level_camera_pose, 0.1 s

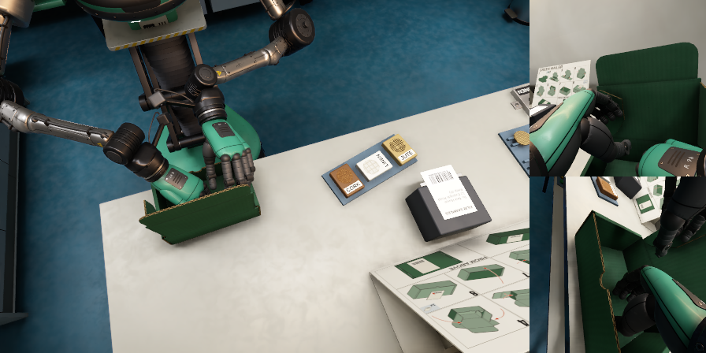R -183 697 241, -4 99 -14, 93 -1 -36, 33, tips 15 23 124, 21 71 125, 4 71 126, -13 72 121, -28 74 109. L -102 580 228, -9 72 -69, -66 47 58, 42, tips 15 -18 124, 22 -74 125, 4 -76 125, -12 -76 122, -28 -78 109. Base. Camera 1565, -2 92 40, 100 2 0
R454674310496599486593499464033t500500500i500500500m500500500r500500500l500500500 L474645307491572431434547558042t500500500i500500500m500500500r500500500l500500500 B500500500

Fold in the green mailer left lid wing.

R454678310494599487593501464038t501499500i501507501 L475645306491572431434547558044i500497500m500501500
